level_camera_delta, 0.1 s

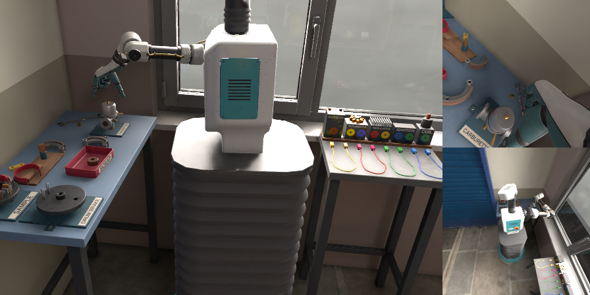R -421 575 1468, 0 100 0, -100 0 -5, 70, tips 15 -12 123, 15 102 125, 6 44 79, -10 40 66, -21 39 60. Base. Camera 727, 2 47 88, 100 -4 0

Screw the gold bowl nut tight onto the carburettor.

R500500500500500500499t500500500i499503499m500499497r500500500l500500500 B500500500
